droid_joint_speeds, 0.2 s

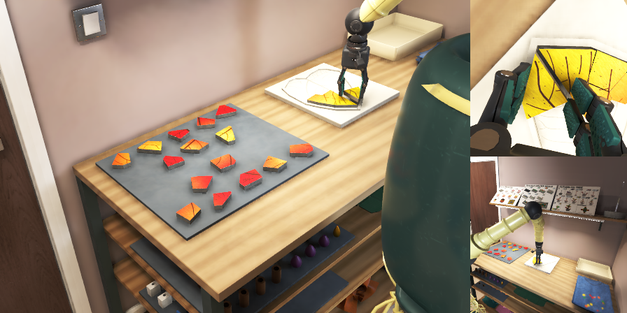R joints 146 42 -1 112 -56 -41 83, 636 -481 64, 0 0 -100, 89 46 0, 54. Torso joints 596. Base. Camera -217 861 855, 60 -57 -56, -70 -71 -3

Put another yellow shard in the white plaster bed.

[-0.03, 0.00, -0.01, 0.01, -0.01, 0.04, 0.01, 0.60, 0.000, 0.000, 0.000, 0.00]
